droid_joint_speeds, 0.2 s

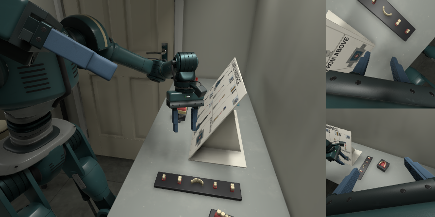R joints 76 55 -29 134 -100 90 25, 412 -164 421, 71 43 -56, 62 -75 21, 110. L joints 47 43 -44 113 -110 101 -1, 435 181 125, 8 -20 -98, -82 -57 5, 50. Torso joints 442. Base. Camera 603 -406 504, -34 82 -45, 93 38 -1

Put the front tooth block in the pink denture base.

[0.01, -0.01, 0.00, 0.00, 0.00, 0.01, 0.01, 0.00, 0.29, -0.56, -0.28, -0.48, -0.11, -0.09, -0.53, 0.55, 0.000, 0.000, 0.000, 0.00]
